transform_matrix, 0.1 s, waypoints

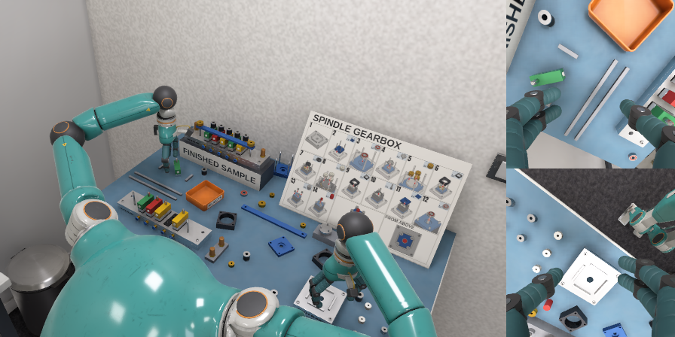R 298 -332 133, 0 0 -100, -65 76 0, 64, tips 0 -41 145, 12 40 147, -12 40 146. L 500 349 110, -1 -1 -100, -87 -50 1, 68, tips 0 43 145, 12 -42 147, -12 -42 146. Base. Camera -378 -455 1014, 69 38 -62, 53 -85 7
right matrix: -0.762 -0.647 0.004 0.298 -0.647 0.762 0.001 -0.332 -0.004 -0.002 -1.000 0.133; gripper: 0.064; thumb: 0.000 -0.041 0.145; index: 0.012 0.040 0.147; middle: -0.012 0.040 0.146
left matrix: 0.497 -0.868 -0.007 0.500 -0.868 -0.497 -0.014 0.349 0.009 0.013 -1.000 0.110; gripper: 0.068; thumb: 0.000 0.043 0.145; index: 0.012 -0.042 0.147; middle: -0.012 -0.042 0.146
base: 0.000 0.000 0.000

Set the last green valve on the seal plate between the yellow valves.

right matrix: -0.763 -0.647 -0.005 0.298 -0.647 0.763 -0.012 -0.331 0.011 -0.006 -1.000 0.133
left matrix: 0.672 -0.741 0.002 0.563 -0.741 -0.672 0.000 0.375 0.002 -0.002 -1.000 0.091; index: 0.012 -0.043 0.147
